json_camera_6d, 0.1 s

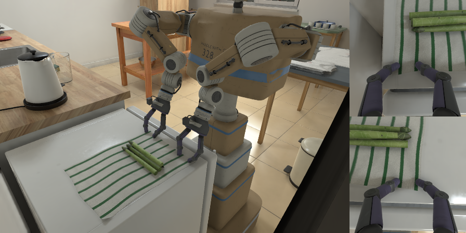R -99 64 960, -37 92 13, -70 -37 61, 35, tips 0 -26 146, 0 25 147. L 37 140 835, -38 92 13, -70 -37 61, 34, tips 0 25 146, 0 -26 147. Base. Camera 1409, 2 -86 -51
{"right": {"position": [-0.099, 0.064, 0.960], "rotation": [-0.609, -0.137, -0.781, -0.699, -0.372, 0.611], "gripper": 0.035, "thumb": [0.000, -0.026, 0.146], "index": [0.000, 0.025, 0.147]}, "left": {"position": [0.037, 0.140, 0.835], "rotation": [-0.608, -0.137, -0.782, -0.700, -0.374, 0.609], "gripper": 0.034, "thumb": [0.000, 0.025, 0.146], "index": [0.000, -0.026, 0.147]}, "base": [0.000, 0.000, 0.000]}

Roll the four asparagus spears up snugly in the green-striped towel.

{"right": {"position": [-0.097, 0.066, 0.959], "rotation": [-0.610, -0.135, -0.781, -0.699, -0.373, 0.610], "gripper": 0.026, "thumb": [0.000, -0.021, 0.146], "index": [0.000, 0.020, 0.147]}, "left": {"position": [0.035, 0.140, 0.837], "rotation": [-0.607, -0.135, -0.783, -0.700, -0.376, 0.607], "gripper": 0.026, "thumb": [0.000, 0.020, 0.146], "index": [0.000, -0.020, 0.147]}, "base": [0.000, 0.000, -0.001]}
